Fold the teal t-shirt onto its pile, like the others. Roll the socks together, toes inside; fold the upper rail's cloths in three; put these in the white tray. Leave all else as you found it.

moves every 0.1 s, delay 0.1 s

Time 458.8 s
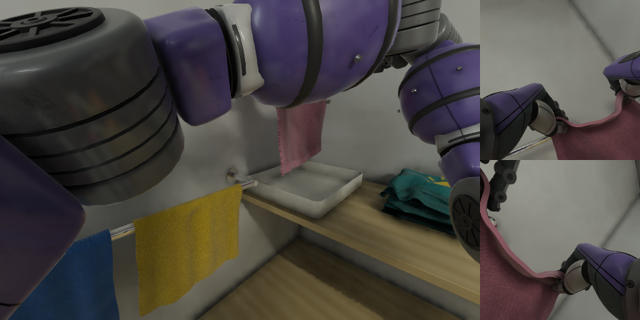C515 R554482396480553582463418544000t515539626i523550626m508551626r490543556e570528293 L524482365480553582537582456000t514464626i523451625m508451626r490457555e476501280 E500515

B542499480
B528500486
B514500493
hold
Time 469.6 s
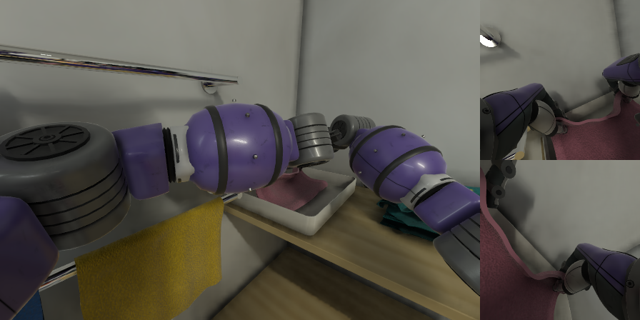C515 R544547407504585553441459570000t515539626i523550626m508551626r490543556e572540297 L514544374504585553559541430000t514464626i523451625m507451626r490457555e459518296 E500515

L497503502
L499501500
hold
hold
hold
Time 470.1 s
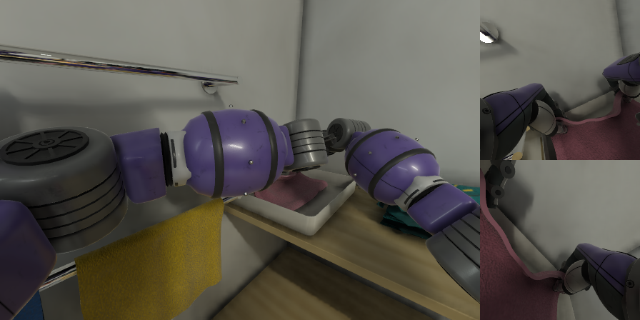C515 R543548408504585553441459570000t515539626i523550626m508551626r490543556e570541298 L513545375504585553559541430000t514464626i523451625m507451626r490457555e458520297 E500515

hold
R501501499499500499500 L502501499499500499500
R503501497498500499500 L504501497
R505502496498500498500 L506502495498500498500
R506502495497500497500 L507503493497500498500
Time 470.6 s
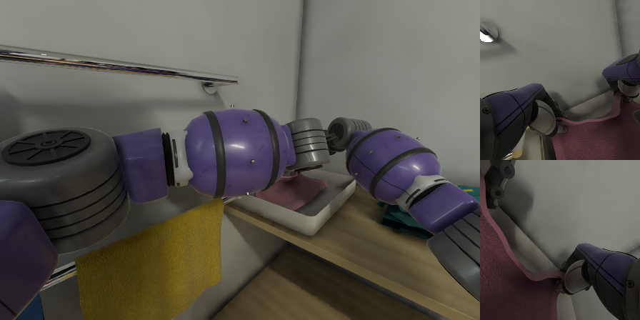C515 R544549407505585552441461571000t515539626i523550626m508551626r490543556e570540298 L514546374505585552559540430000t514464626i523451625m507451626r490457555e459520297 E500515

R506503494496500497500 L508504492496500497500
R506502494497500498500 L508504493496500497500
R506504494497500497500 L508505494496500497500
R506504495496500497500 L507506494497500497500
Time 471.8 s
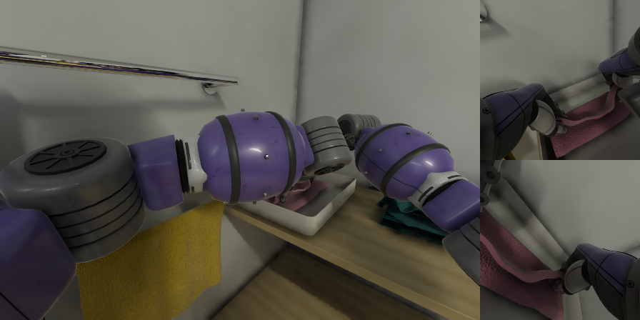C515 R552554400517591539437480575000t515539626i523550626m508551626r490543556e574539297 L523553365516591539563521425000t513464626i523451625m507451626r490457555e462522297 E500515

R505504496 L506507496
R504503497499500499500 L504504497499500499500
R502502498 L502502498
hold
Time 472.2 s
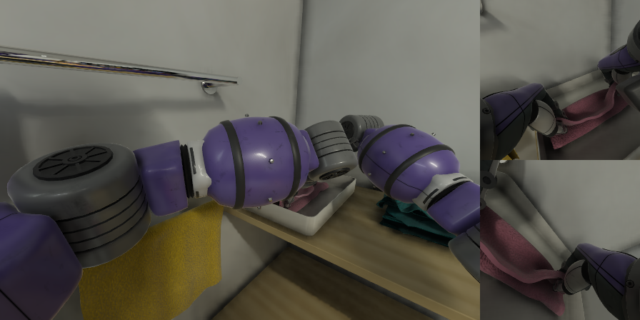C515 R553556398518591537437482575000t515539626i523550626m508551626r490543556e575540296 L525556364518591537564518425000t513464626i523451625m507451626r490457555e464524298 E500515

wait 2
Rt502519493i499493497m498494496 L501500499t503480493i498507497m499507496r500500501
R501499499t501503497i502508501m499506499r500499504 L501499499t502495497i501493501m500493499r500501505
R502498498t500485499i501521500m499518500r500500507 L502498498t501513499i501481501m500475501r500502508
R503497498t500479499i502525500m500523500r500498509 L503498498t501520499i501475501m500474500r500500507
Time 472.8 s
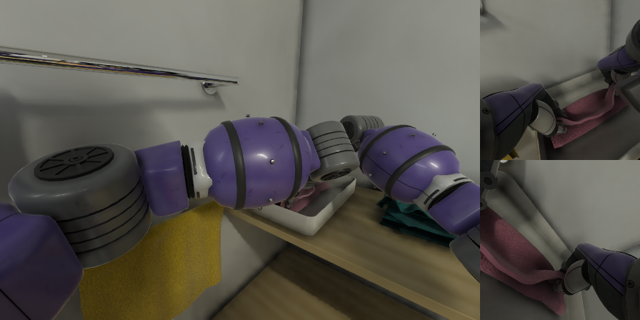C515 R553556398518591537437482575000t515538625i524550626m506552625r490542557e576540296 L526556363518591537564518425000t514464625i524449626m507450626r490458557e464524297 E500515

R503498498t500478500i500520499m500520500 L503498497t500520500i500482499m499480499r500501505
R503498497t500489500i499511499m500510500 L502497498t500510500i499489499m499492499r500501503
R503498497t500497500 L502497498m499498500
R503497498 L502497498
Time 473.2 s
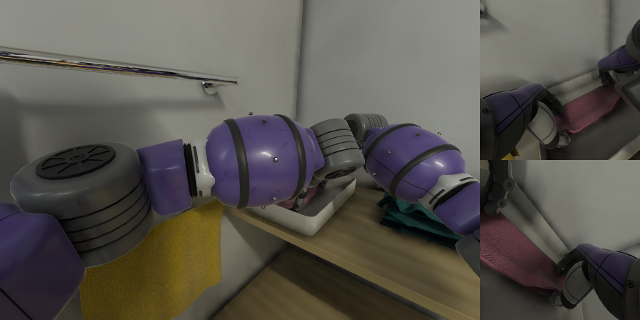C515 R555555397518591537437482575043t515517624i524575626m506576625r490540566e577540295 L527555362518591537564518425043t515483624i524426626m507424625r490459565e465523297 E500515

R502497498 L503498498t500499500
R502497497 L503498498
R503497497 L503497497
R504497497 L503496496
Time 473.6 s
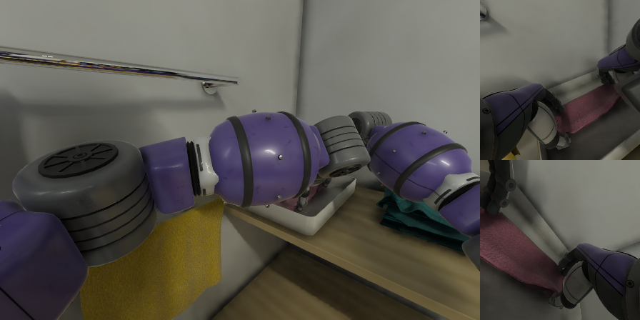C515 R556554396518591537437483575044t515517625i523577626m506576625r490540566e579540295 L528554361518591537564518425044t515483625i523424626m506423626r490460566e466523297 E500515

R504496497501500501500 L504496496
R504494497501500502500 L504494497501500501500
R504491496502500503500e510497495 L504491497503500503500
R504488496503500504500 L504488496504500504500
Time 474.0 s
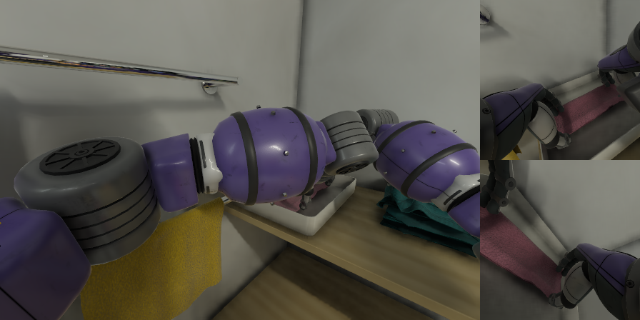C515 R557552395517591538437481575044t515517625i523577626m506576625r490540566e581540294 L529552360518591537563518425044t515482625i523424626m506423626r490460566e467522296 E500515

R504484497505500505500 L504484496504500505500
R503481497506500506500 L503481497505500506500
R502480498506500506500 L502480499506500507500
R501482499505500506500 L501482499506500506500
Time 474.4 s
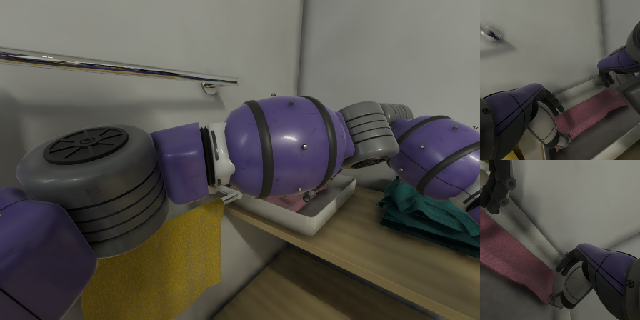C515 R559545394511589543439472574044t515517625i523577626m506576625r490540566e585540292 L531545359511590543562528426044t515482625i523424626m506423626r490460566e470518295 E500515

R501485500504500505500 L501486499504500505500e504490494
R501489500503500503500 L500489500503500503500e503490495
R500494500 L500494500e501494497
L500498500e500500500
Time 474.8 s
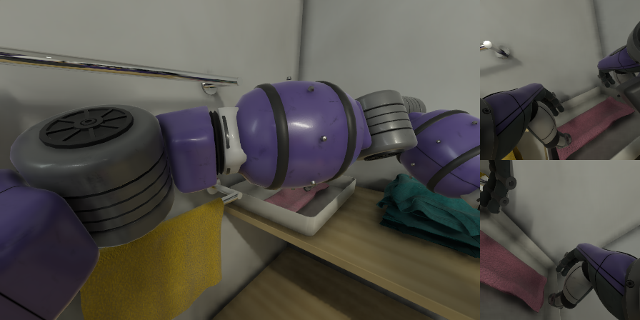C515 R559539394505587549441463572044t515517625i523577626m506576625r490540566e587539291 L531539359505587549559537429044t515482625i523424626m506423626r490460566e472514292 E500515

hold
hold
R500501500500500501500
hold
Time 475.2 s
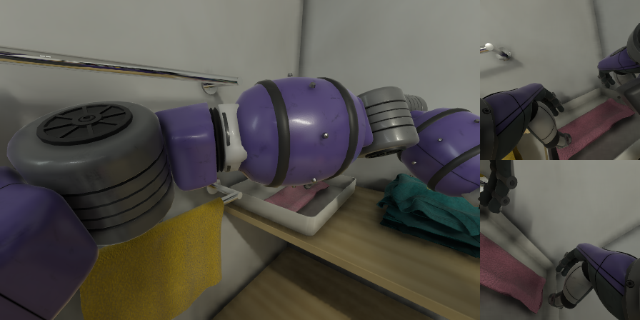C515 R559538394505587549441463572044t515517625i523577626m506576625r490540566e587539291 L531538359505587549559537429044t515482625i523424626m506423626r490460566e473514292 E500515

hold
L500501499
hold
L500500500
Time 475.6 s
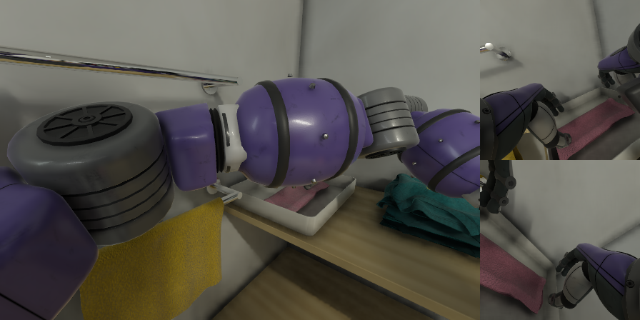C515 R559538394504587549441462572044t515517625i523577626m506576625r490540566e587539291 L531539359505587549559537429044t515482625i523424626m506423626r490460566e472514292 E500515

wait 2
B498501501
B493504502
B485508503
B476512505
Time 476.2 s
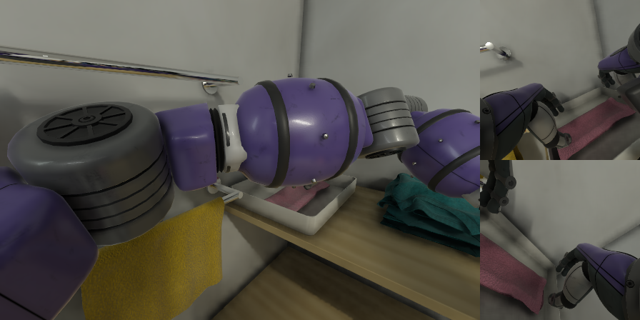C515 R559539394504587549441462572044t515517625i523577626m506576625r490540566e587539290 L531539359505587549559537429044t515482625i523424626m506423626r490460566e472514292 E500515

B467517507
B461520509
B455523511
B449526512
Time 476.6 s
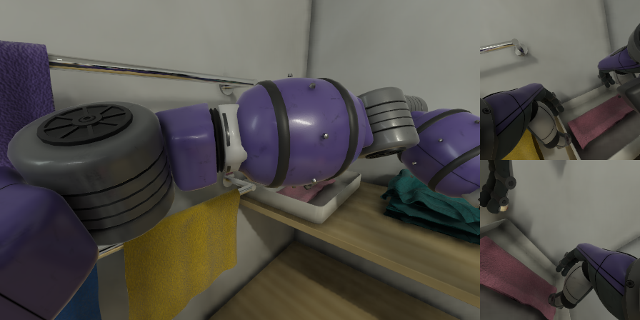C515 R559538394504587549441462572044t515517625i523577626m506576625r490540566e585539288 L531538359505587549559537429044t515482625i523424626m506423626r490460566e471514290 E500515

B443529513
B440531514
B437532515
B436532515
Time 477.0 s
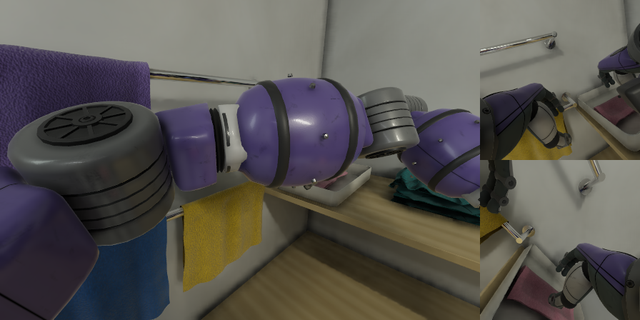C515 R559538394504587549441462572044t515517625i523577626m506576625r490540566e587539291 L531538359505587549559537429044t515482625i523424626m506423626r490460566e473514292 E500515

B435533515
B436533515
B437532515
B441530514
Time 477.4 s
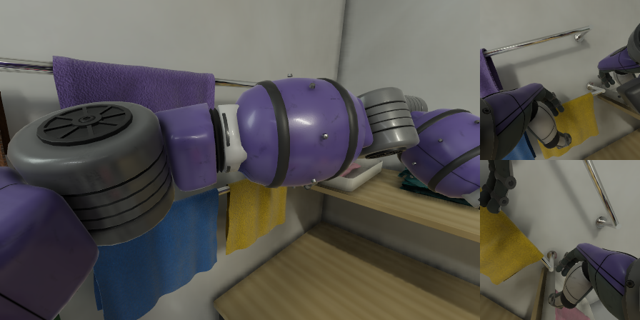C515 R559538394504587549441462572044t515517625i523577626m506576625r490540566e587539291 L531538359505587549559537429044t515482625i523424626m506423626r490460566e472514292 E500515

B444528513
B451525511
L501502502500500501500 B456522510
B463519509
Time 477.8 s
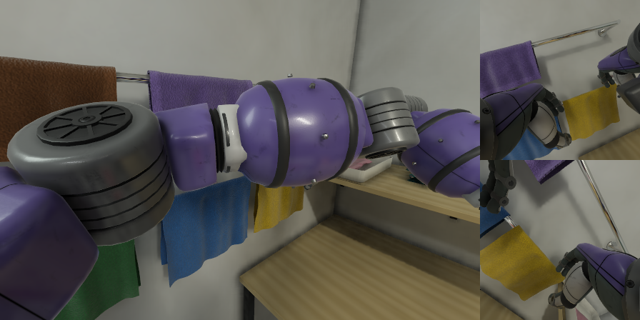C515 R559538394504587549441462572044t515517625i523577626m506576625r490540566e587539291 L531538359505587549559537429044t515482625i523424626m506423626r490460566e473514293 E500515

B471515507
L502501503 B478512505
B486508503
B494503501
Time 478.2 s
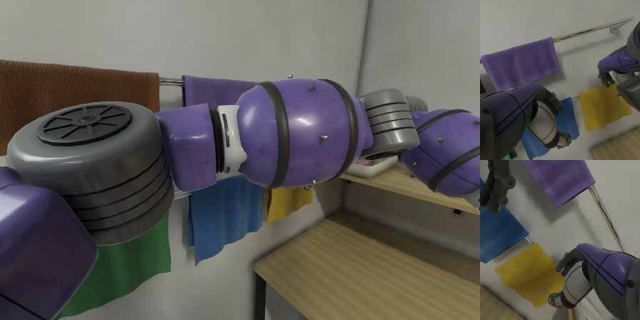C515 R559538394504587549441462572044t515517625i523577626m506576625r490540566e587539290 L531538359504587549559538429044t515482625i523424626m506423626r490460566e472514292 E500515

hold
hold
hold
hold
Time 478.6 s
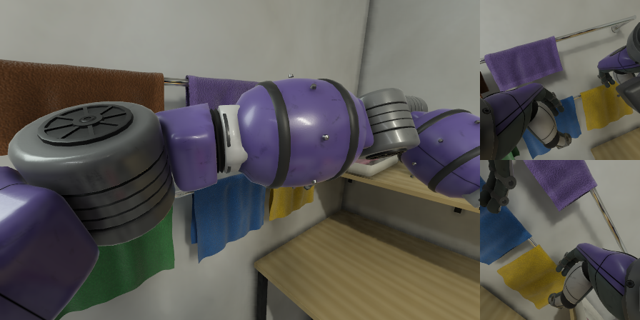C515 R559539394504587549441462572044t515517625i523577626m506576625r490540566e587539290 L531539359504587549559538429044t515482625i523424626m506423626r490460566e472514292 E500515

hold
hold
hold
R496495498502500502500 L495495499502500502500
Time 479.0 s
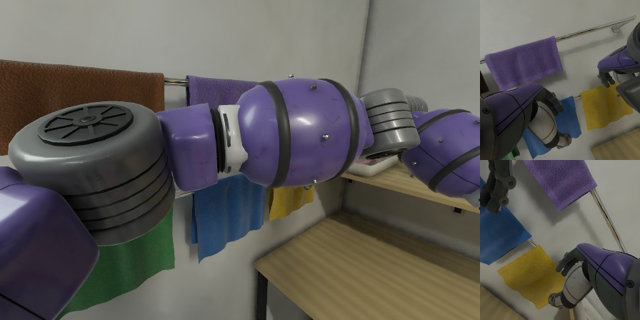C515 R559538394504587549441462572044t515517625i523577626m506576625r490540566e587539291 L531538359504587549559538429044t515482625i523424626m506423626r490460566e473514292 E500515

R490488495505500504500 L488488497505500504500
R484481491509500507500 L480480495509500507500
R480477490511500509500 L476476495511500509500
R478474489512500510500 L473474494512500510500
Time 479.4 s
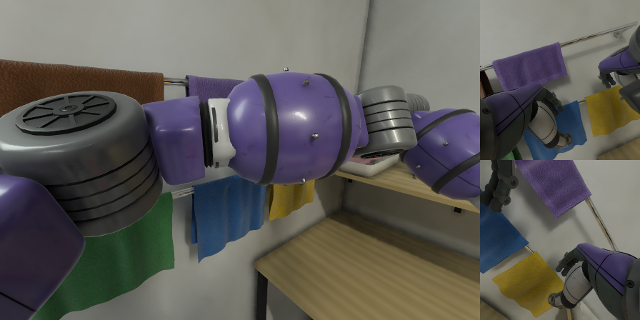C515 R555534392499584555443454569044t515517625i523577626m506576625r490540566e589541289 L526534358499583555557546431044t515482625i523424626m506423626r490460566e469511292 E500515

R478473489512500510500 L472474494512500510500
R477474489512500510500 L472474495512500510500e476480492
R477474489512500510500 L473474495512500510500
R478475489512500510500 L474474494512500510500
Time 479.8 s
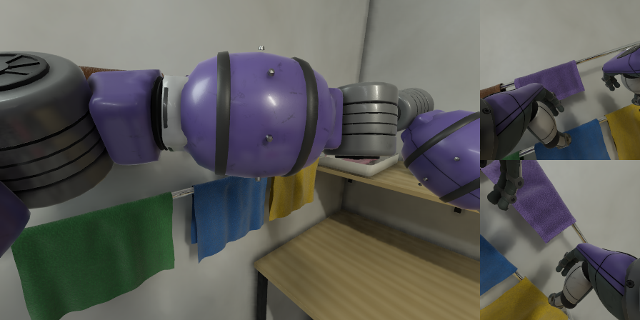C515 R545522388488572569452436559044t515517625i523577626m506576625r490540566e592545287 L514523356488572569548565441044t515482625i523424626m506423626r490460566e459504290 E500515

R478475489512500510500 L473475495511500509500
R477475490512501510500 L472474495511500510500
R477474490512501510500 L472474495512500510500
R477475491512500510500 L473475496512500510500e477486487
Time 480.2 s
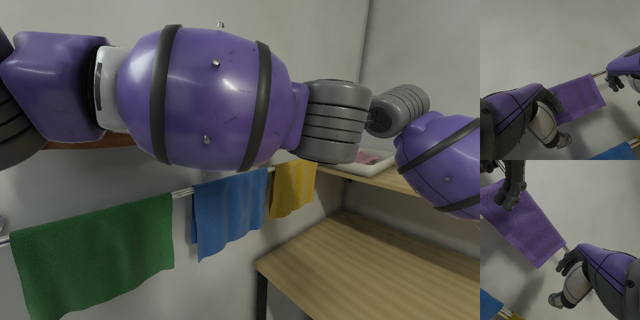C515 R535511384480557580462420547044t515517625i523577626m506576625r490540566e591549288 L503511354480557580538580453044t515482625i523423626m506423626r490460566e449498286 E500515

R477475493513500510500 L473475498512500510500e477486486
R479475500513500509500 L476474504512500510500e480490488
R479474508513500510500 L478474511512500510500e483494491
R481478517511500509500 L480477517512500509500e484501497
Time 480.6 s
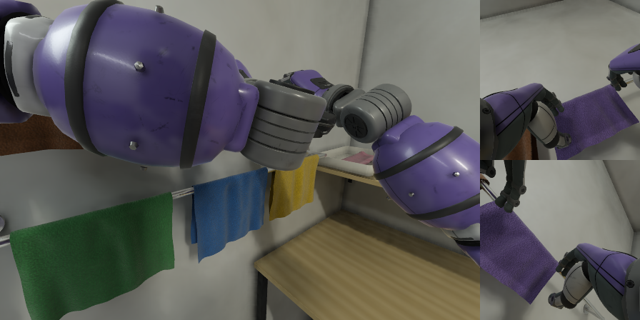C515 R525498382472535589476407529044t515517625i523577626m506576625r490540566e580555293 L490498354472536589523593470044t515482625i523423626m506423626r490460566e438492280 E500515

R482480521510500508500 L481480520511500508500e485508503
R484487520508501506500 L484488520508500506500e487510505
R486496517505501504500 L487496517504500503500e491508504
R491501511 L491500511e495504502
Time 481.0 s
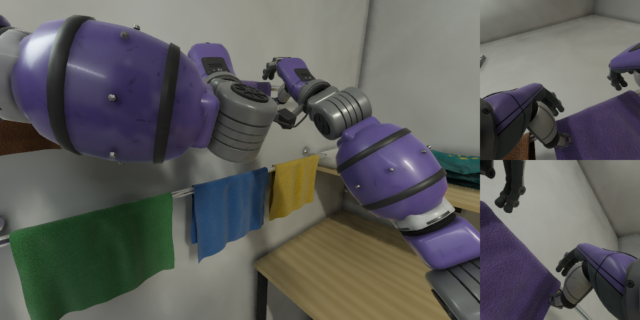C515 R517490390470521593486402518044t515517625i523577626m506576625r490540566e567555298 L483491362469521593513598483044t515482625i523423626m506423626r490460566e433495281 E500515

R496505507 L495505507
R498507504 L497507504
R499507502 L499507502
R501505499i500499500 L501505499
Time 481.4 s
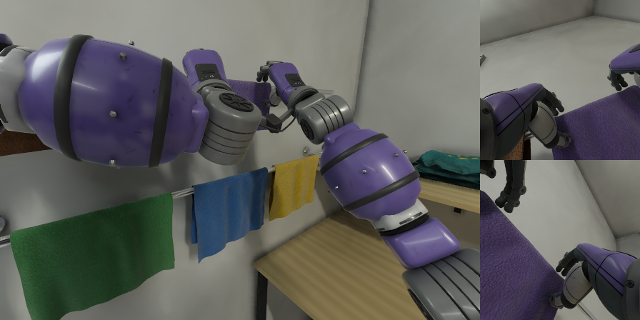C515 R515492393470520593487402517044t515517625i523577626m506576625r490540566e565556298 L481492365469520593513598483044t515482625i523423626m506423626r490460566e432496282 E500515

R502504497 L503504497
R503504496 L503504496m500502499
R503505497 L503505497
R503506498i500496499 L503505497m500502499
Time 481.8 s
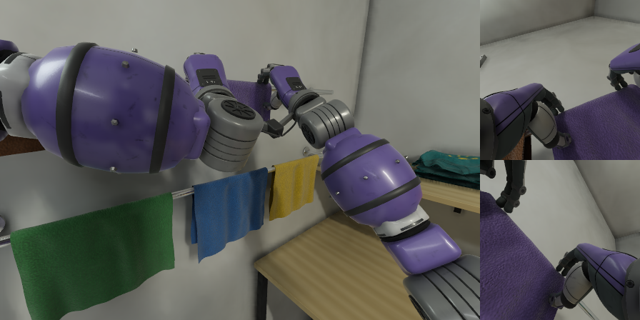C515 R516494391470519593488402516045t515517625i523578626m506576625r490540566e566559297 L482494364469520593513598484044t515482625i523423626m506423625r490460566e432497283 E500515

R502506498 L502506498m500502500
R501506498 L501506499m500502500
R501506499i501499500 L501506499
R502505498 L502506498
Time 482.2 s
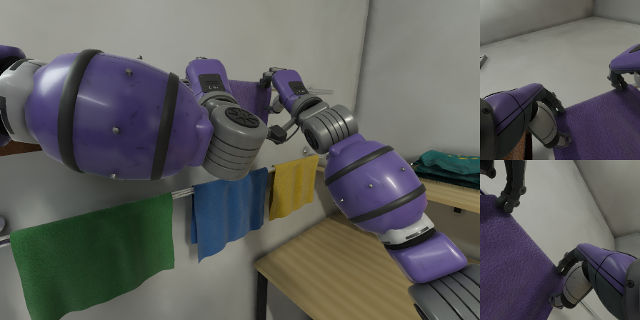C515 R517496390470520593487402516043t515517625i523575625m506576625r490540566e567560297 L482496363469520593513598483044t515482625i523423626m506424625r490460566e432498284 E500515

R503505496 L503505496501500501500
R504507496502500502500i500501501 L504506495503500502500
R503509496505500504500 L503509496505500504500m500499500e505501502
R502515496508499506500i499501500 L503515497507500506500e506503504
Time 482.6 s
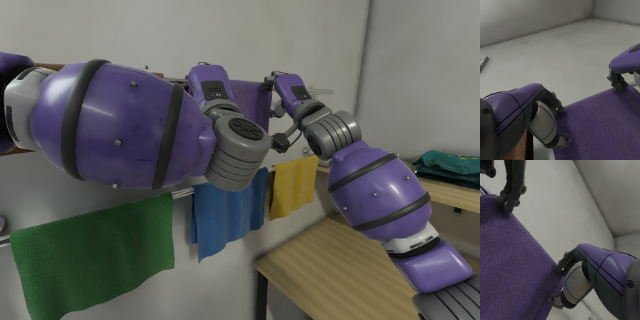C515 R518498389470518593488402515043t515517625i524575625m506576625r490540566e568564296 L484498361469518593512598485043t515482625i523423626m506425625r490460566e433498284 E500515

R503519496510500508500 L504519495510500508500
R504521495511500509500 L505521495511500509500e506514511
R504522495512500509500 L504522495511500509500e504520513
R504521496512500509500 L504521495511500508500e502522513
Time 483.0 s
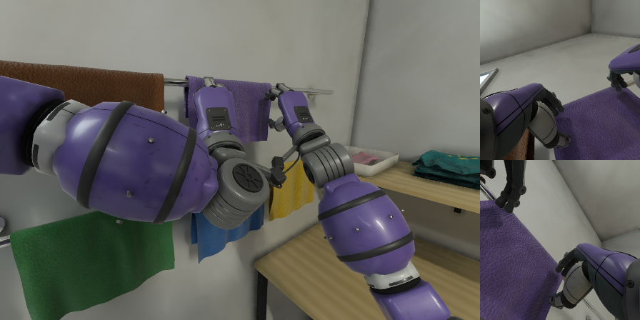C515 R519505387468503595499400502044t515517625i523576625m506576625r490540566e560578292 L485505359468502595501600498044t515482625i523423626m506424625r490460566e436502287 E500515

R504522496511501509500 L504521496511500509500e502523513
R503520496511501509500 L503520497512500509500e501523512
R501520498511500508500 L501520498511500509500e499522510
R500520500511500509500 L500520500511500509500e499522509
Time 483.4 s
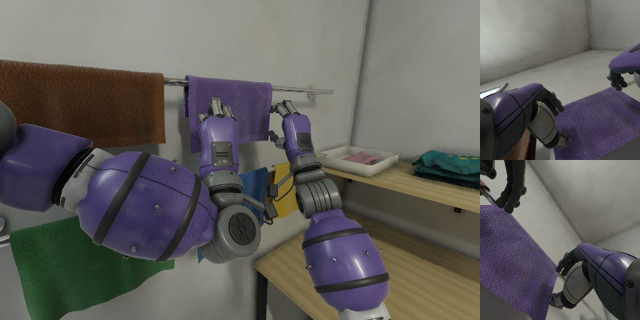C515 R521513385469483594512402486044t515517625i523576625m506576625r490540566e548589286 L487513357469482593488598515044t515482625i523423626m506424625r490460566e437511292 E500515

R500519501511500509500e482503497 L499518501511500509500e498523508
R498518502511500509500e488498500 L499519502511500509500e498525508
R498517502511500509500e492494504 L498518503511500508500e497523506
R498513502509500507500e494492505 L498514502509500507500e498518505
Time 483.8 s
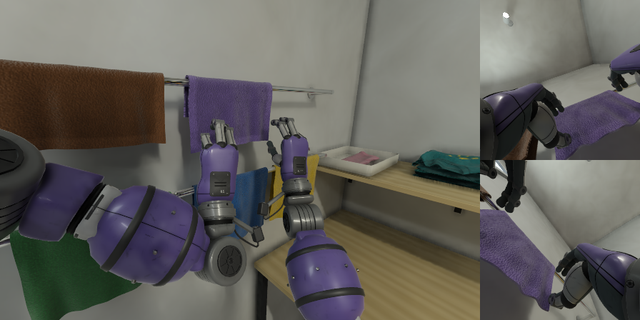C515 R521520385472464589524407470044t515517625i523576625m506576625r490540566e540591284 L487520357473464589476592530044t515482625i523423626m506424625r490460566e436521296 E500515

R499510502507500505500e496493505 L498510502507500505500e499513503
R500504501504500503500e498495503 L499505501
R500502500e500499501 L501502500501500501500
hold
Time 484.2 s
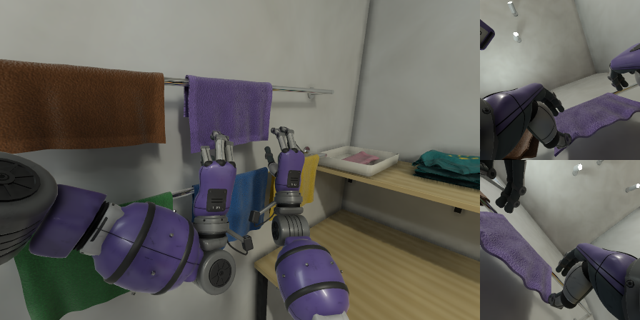C515 R521524385476453585531413461044t515517625i523576625m506576625r490540566e538588286 L486524358476453585469587539044t515482625i523423626m506424625r490460566e436526297 E500515

L500500500
hold
hold
hold
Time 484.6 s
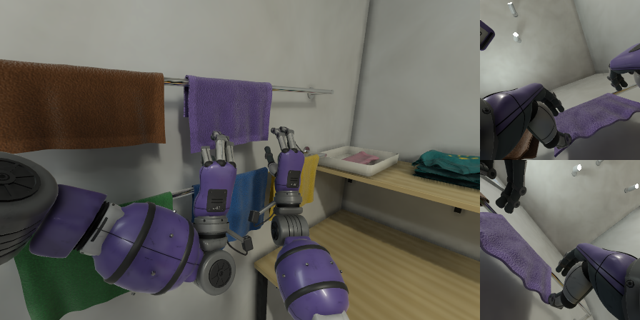C515 R521524385476453585531413461044t515517625i523576625m506576625r490540566e538588286 L486524358476453585469587539044t515482625i523423626m506424625r490460566e436526297 E500515

hold
L500500501
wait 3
R498499502t500495500i500506500m500505500 L498500502t500506500i500495500m500495500
R496499505t500494500m500506500 L496500505i500494500m500494500e494506500
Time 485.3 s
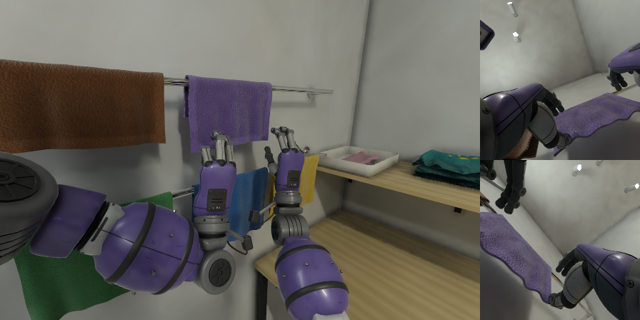C515 R521524385476453585531413461044t515517625i523576625m506576625r490540566e538588286 L486524358476453585469587539044t515482625i523423626m506424625r490460566e436526297 E500515

R493498508e500489507 L492500509e489511500
R492498511e501486509 L490500511e487513499
R491496511e499482510 L490498512e489511499
R491499511e498483509 L491500512e491509499
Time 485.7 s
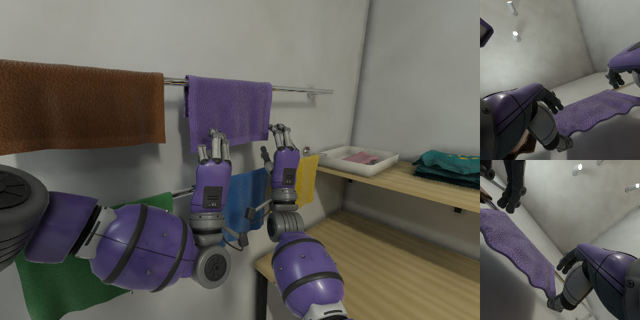C515 R518523388476453585532414461055t515512625i523582625m506582625r490540566e538584289 L484524361476453585469587539055t515488625i523418626m506418625r490460566e432530297 E500515

R492496510e497482509 L492497510e493506499
R493497510e498484508 L493497509e493505499
R495493506e500488506 L495493506e494503498
R498491502e502494503 L498491502e494501498
